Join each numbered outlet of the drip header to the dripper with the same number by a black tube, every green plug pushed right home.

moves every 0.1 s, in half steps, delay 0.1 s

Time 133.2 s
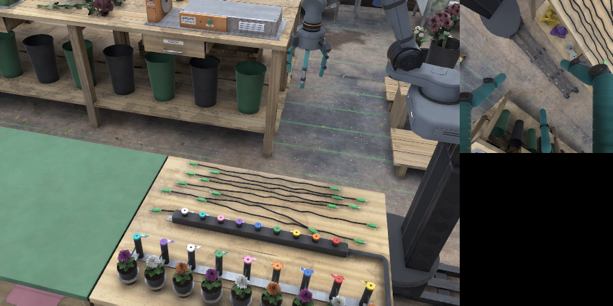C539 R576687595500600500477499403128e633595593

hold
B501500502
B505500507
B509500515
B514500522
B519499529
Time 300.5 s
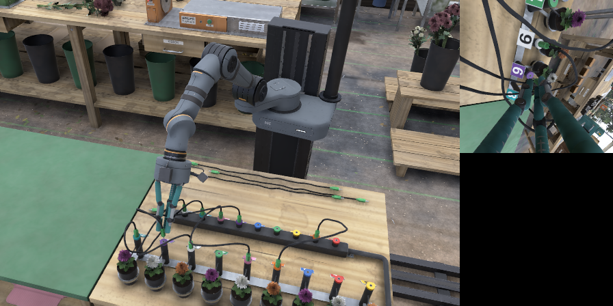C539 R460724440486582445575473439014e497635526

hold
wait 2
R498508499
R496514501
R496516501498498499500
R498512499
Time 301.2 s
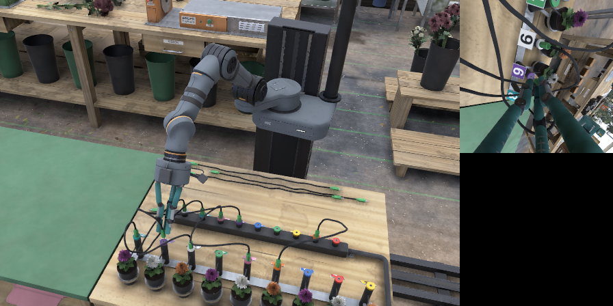C539 R460725440486583445575473439014e497635525

R498510499
R500512500
R502518501503500499500
R501522503505500497500
R503530505507500498500
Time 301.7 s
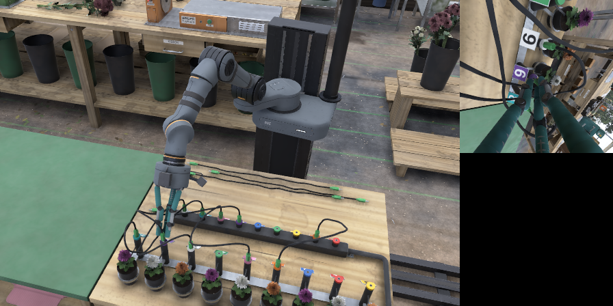C539 R460729440487582445575472440014e495637525

R505538506507502498500
R504546508509500497500
R504552508512500495500
R504552508512500495500
R504554508
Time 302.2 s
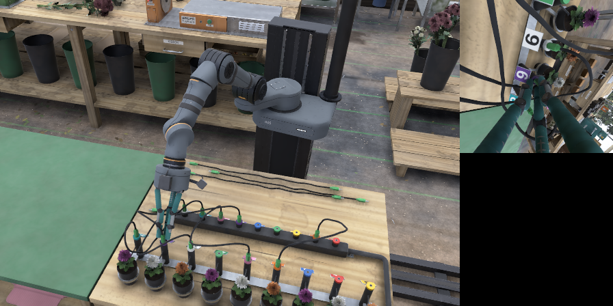C539 R460731440486583446575473440015e495639523

R506556508513500493500
R505552506
R505538506509500497500
R501520503503502497500
R502504501501502498500
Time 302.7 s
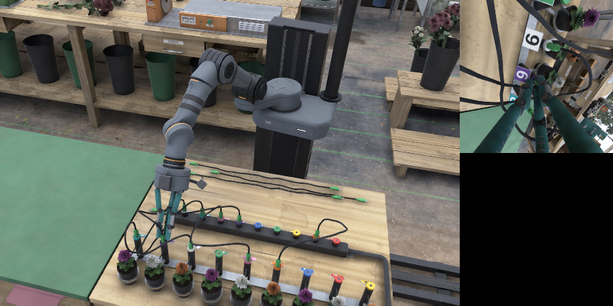C539 R460731440486583445575473440015e495639523

R501492498498500499500
R501490498
R501490498497500501500
hold
hold
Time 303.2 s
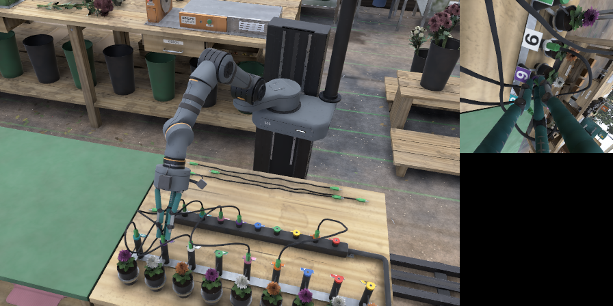C539 R460731440487583445575472440015e495638524

R501494498498500499511
R501496498
hold
R501500503500500500500
R501492511
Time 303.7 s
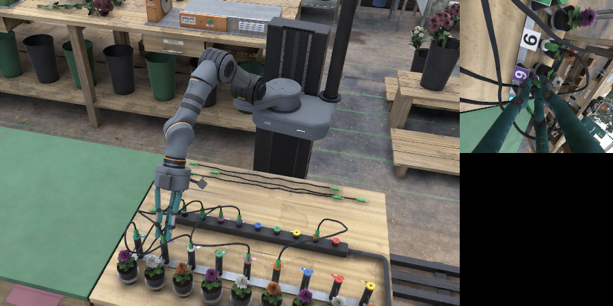C539 R460730440486582445575472440026e495638524

R504476520
R508456534
R512438542
R516426551
R521420559503502497500
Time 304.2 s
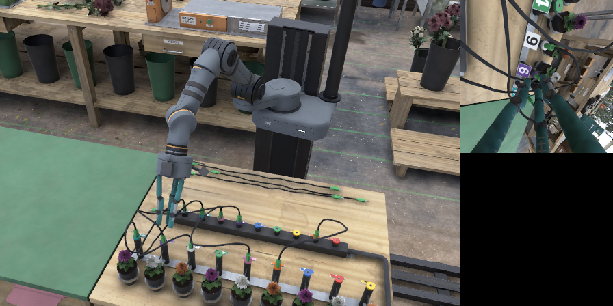C539 R462721446486582444575472440026e498631531

R539426562507508490500
R559440558512514483500
R573464548515518478500
R578482539518522474500
R580492533519524472500
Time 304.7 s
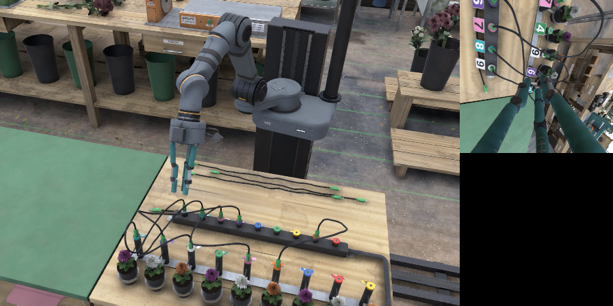C539 R474703461491586450566468432026e509618545

R579496529519524472500
R579496529520522470500e516496501
R579496529518522470500
R578498531517522472500
R581500529517522472500
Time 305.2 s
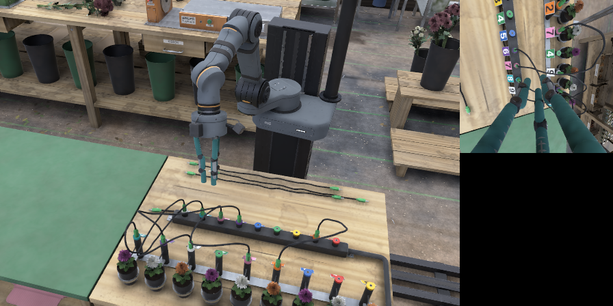C539 R495701469505594465541466415026e516616546

R580500527519522472500
R579504529519522472500
R578508531517522472500
R580512531517522472500
R579516529517522474500
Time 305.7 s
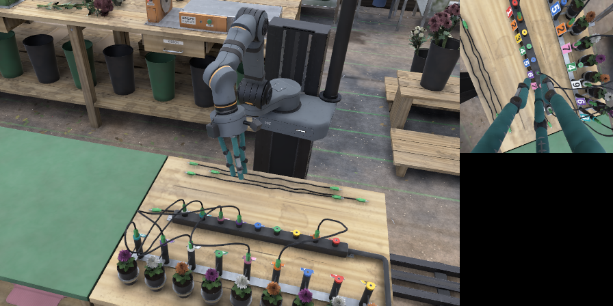C539 R516702477523595477515473405026e521615547

R579520529517522474500
R579524529517522472500
R579528529517522472500
R578536531515522471500
R580542531515522473500
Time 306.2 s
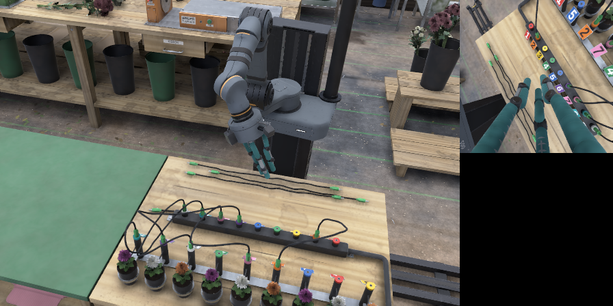C539 R538708485542589484489488401026e524615546

R580546531517520474500
R581550529517520474500
R581554529515522471500
R580556531515522471500
R573552529514520475500e491528443
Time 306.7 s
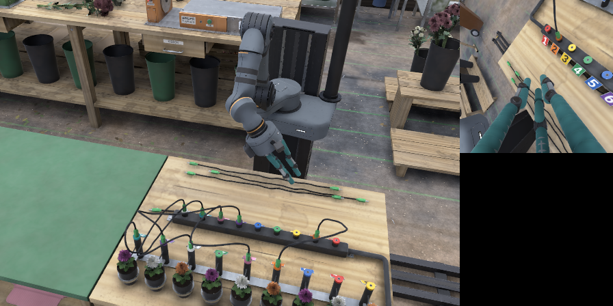C539 R560721493561578487468508405026e525616538

R568546525513518479500e490536451
R564546528513518479500e496550453
R568552532513518477500e508566446
R565556533513518479500e522576455
R558558537510516482500
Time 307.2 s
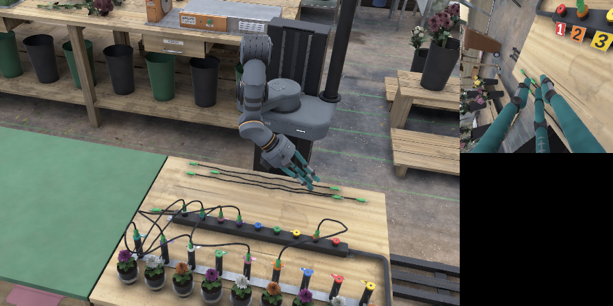C539 R579735501574566485456529415026e524628523

R545554537507512485500
R533546535503508490500
R522536530502506494500
R514526523501504496500
R508518515
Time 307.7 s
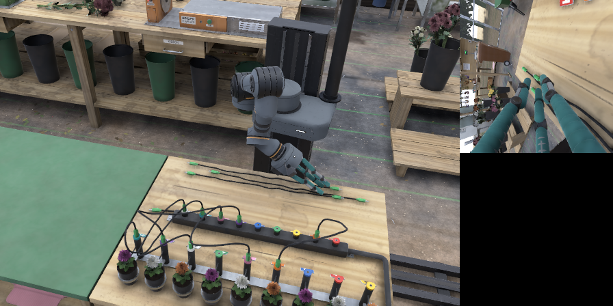C539 R590749511579558480452540422026e534648514

Re491502548
hold
hold
Re486492550
Re498498506
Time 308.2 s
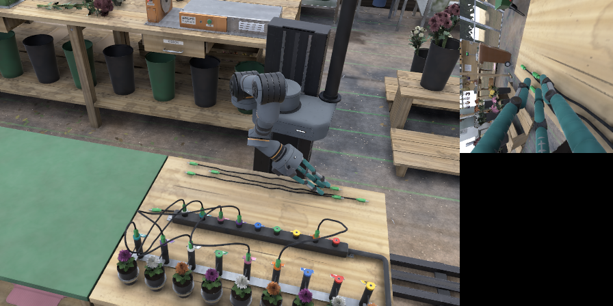C539 R591751512579557480451540422026e535651514

hold
R502500501
R511500497
R525502493503498499500e522500511
R541504490503496499500
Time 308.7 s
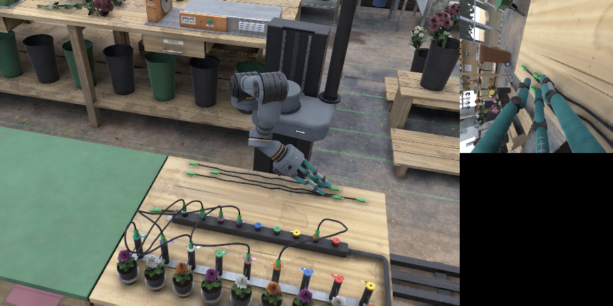C539 R593751512580557480452541422026e536651514

R547506490500496500500
R543512490500496500500
R534514492
R520516496
R511514497
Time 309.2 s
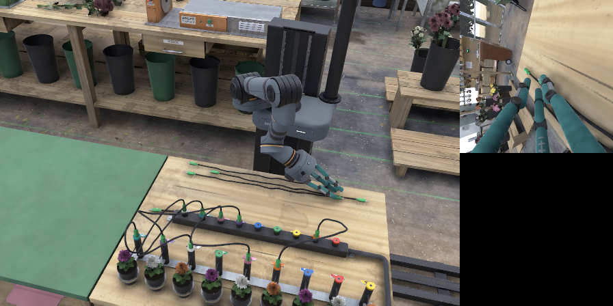C539 R603754510581557483454542421026e546653514

R507510498
R503504497
R498500493
R496500486
R495500482
